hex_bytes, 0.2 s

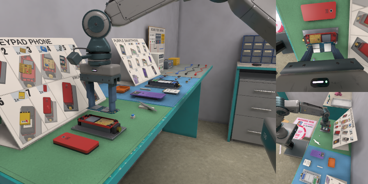R -109 185 527, -1 100 0, -90 -1 44, 64. Camera 255, 0 27 96, 100 1 0

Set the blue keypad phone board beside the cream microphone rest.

6628098C58008008006EC
